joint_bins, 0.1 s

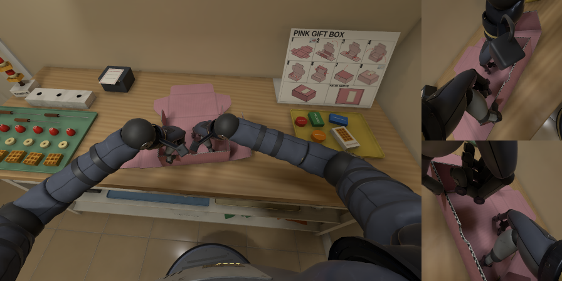R joints 44 28 -65 100 31 -64 34, 528 -36 13, 1 0 -100, 86 51 1, 71, tips 12 -12 122, 20 104 125, 6 43 74, -10 79 121, -21 39 60. L joints 40 31 -57 116 35 -79 32, 470 52 68, -4 3 -100, -84 54 5, 6, tips 18 -18 107, 20 -35 72, 6 -44 74, -10 -40 66, -21 -39 60. Torso joints 719. Base. Head -8 54. Camera 118 -10 601, 58 -8 -81, -14 -99 0

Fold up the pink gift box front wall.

128 128 128 128 128 128 128 150 128 128 128 128 128 128 128 128 128 128 128 128 128 128 128 128 128 128 128 128 128 128 15 128 128 128 128 128 128 128 128 128 128 128 128 128 128 128 128 128 128 128 128 128
